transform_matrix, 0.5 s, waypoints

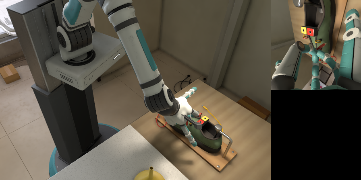R 581 7 130, 21 59 -78, -89 -22 -41, 0, tips 0 -8 135, 101 -33 139, 7 3 137, -5 5 135, -106 -34 136. Base. Camera 730 -590 825, -39 61 -69, 84 54 0
matrix: 0.410 -0.887 0.211 0.581 -0.777 -0.218 0.591 0.007 -0.478 -0.406 -0.779 0.130; gripper: 0.000; thumb: 0.000 -0.008 0.135; index: 0.101 -0.033 0.139; middle: 0.007 0.003 0.137; ring: -0.005 0.005 0.135; little: -0.106 -0.034 0.136
base: 0.000 0.000 0.000

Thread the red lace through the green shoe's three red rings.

matrix: 0.655 -0.733 0.182 0.582 -0.721 -0.534 0.440 0.019 -0.226 -0.420 -0.879 0.145; thumb: 0.000 -0.002 0.131; middle: 0.000 0.000 0.133; ring: -0.001 0.002 0.132; little: -0.106 -0.034 0.135
